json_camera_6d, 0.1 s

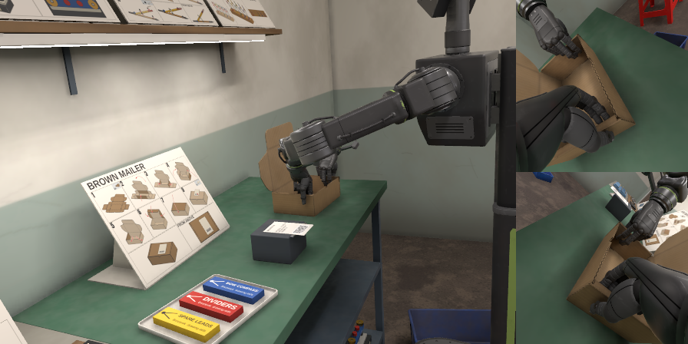R 265 45 1699, 9 96 25, -56 26 -79, 4, tips 11 27 105, 18 42 102, 4 44 101, -9 37 46, -19 35 43. L 155 95 1521, 0 100 3, -39 3 -92, 16, tips 12 -27 104, 19 -53 104, 4 -57 104, -8 -36 47, -18 -35 43. Base. Camera 517, -9 -97 -24
{"right": {"position": [0.265, 0.045, 1.699], "rotation": [0.822, 0.070, -0.566, -0.563, 0.256, -0.786], "gripper": 0.004, "thumb": [0.011, 0.027, 0.105], "index": [0.018, 0.042, 0.102], "middle": [0.004, 0.044, 0.101], "ring": [-0.009, 0.037, 0.046], "little": [-0.019, 0.035, 0.043]}, "left": {"position": [0.155, 0.095, 1.521], "rotation": [0.919, 0.008, -0.394, -0.394, 0.025, -0.919], "gripper": 0.016, "thumb": [0.012, -0.027, 0.104], "index": [0.019, -0.053, 0.104], "middle": [0.004, -0.057, 0.104], "ring": [-0.008, -0.036, 0.047], "little": [-0.018, -0.035, 0.043]}, "base": [0.000, 0.000, 0.000]}

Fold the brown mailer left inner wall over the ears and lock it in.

{"right": {"position": [0.268, 0.056, 1.701], "rotation": [0.816, 0.050, -0.576, -0.569, 0.243, -0.785], "gripper": 0.000, "thumb": [0.017, 0.063, 0.085], "index": [0.017, 0.035, 0.098], "middle": [0.005, 0.037, 0.097], "ring": [-0.008, 0.036, 0.047], "little": [-0.018, 0.035, 0.044]}, "left": {"position": [0.154, 0.094, 1.522], "rotation": [0.921, 0.008, -0.389, -0.388, 0.091, -0.917], "gripper": 0.001, "thumb": [0.013, -0.038, 0.100], "index": [0.018, -0.047, 0.102], "middle": [0.004, -0.053, 0.102], "ring": [-0.008, -0.036, 0.047], "little": [-0.018, -0.035, 0.043]}, "base": [0.000, 0.000, 0.000]}
